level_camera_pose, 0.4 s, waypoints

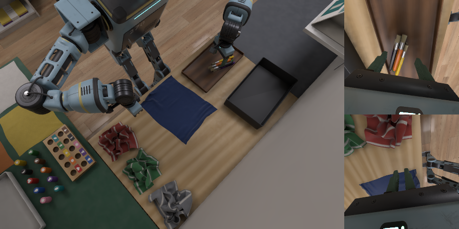R -179 872 319, -1 100 0, -70 0 71, 16. L 250 917 638, -1 100 0, -44 0 90, 75. Base. Camera 1004, 0 94 33, 100 0 0
R455718330499600500430500571016 L562729410499600500456500590075 B500500500

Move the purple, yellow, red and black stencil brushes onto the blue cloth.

R455718328500600499430501571016 L567731411499600500456499590075
